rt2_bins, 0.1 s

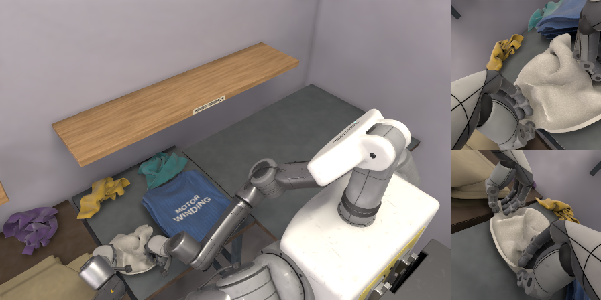R 554 225 14, 11 3 -99, 96 26 11, 8, tips 18 45 130, 24 66 133, 7 72 134, -11 71 132. L 630 354 16, 8 -3 -100, -92 38 -8, 12, tips 17 -42 130, 24 -68 133, 6 -72 134, -11 -74 131. Base. Camera -101 453 1139, 57 -47 -67, -64 -77 0

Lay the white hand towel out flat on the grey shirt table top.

0 128 128 128 128 127 128 221 128 127 128 128 128 128 128 128 128 128 128 128 129 128 128 128 128 128 217 128 128 128 128 128 128 128 128 128 128 128 128 128 128 128
